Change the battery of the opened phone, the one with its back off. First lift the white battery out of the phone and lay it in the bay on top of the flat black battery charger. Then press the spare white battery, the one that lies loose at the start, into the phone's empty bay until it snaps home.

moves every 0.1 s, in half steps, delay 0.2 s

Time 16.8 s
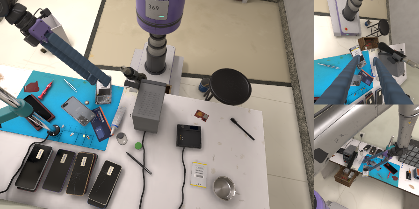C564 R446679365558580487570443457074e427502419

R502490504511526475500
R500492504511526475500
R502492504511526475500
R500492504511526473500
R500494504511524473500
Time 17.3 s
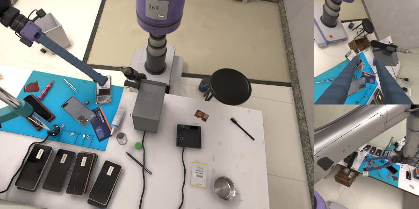C564 R446677365571568479543436436074e415513423

R500494504511524473500
R500494504513524473500
R500494504513524473500
R502496504511524473500
R502498504511524473500
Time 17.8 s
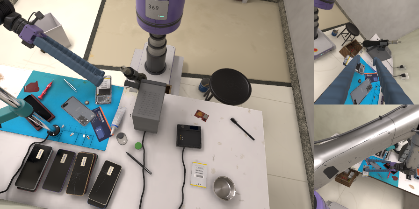C564 R446676366580552469510438422074e404525428

R500498504511524473500
R500498502509524474500
R500498504509524472500
R500500504509524472500
R500502504509524472500
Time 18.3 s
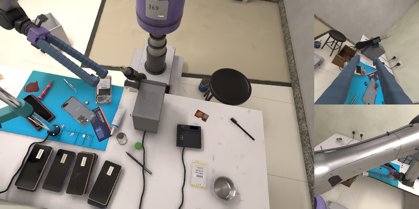C564 R446676367582534455477447418074e394539434

R500502504507524472500
R498502504505524474500
R500504504505524474500
R502506504505524472500
R500508504503526472500
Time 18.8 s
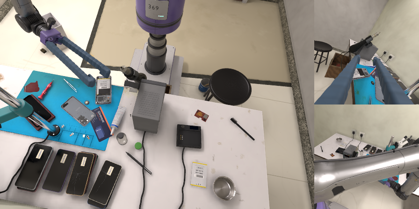C564 R446678367577517439447462424074e386554443

R500510504501526474500
R498510504499526474500
R498512504499528474500
R498514504499528476500
R500514504497530478500
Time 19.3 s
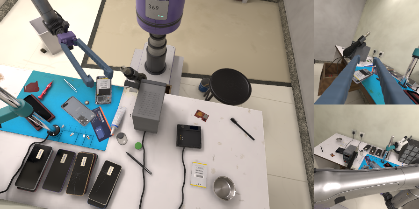C564 R446681368561499421423480440074e379573452

R500516504495530480500
R498518504493530480500
R498518504493532482500
R498522502495534486500
R500520504495530488500
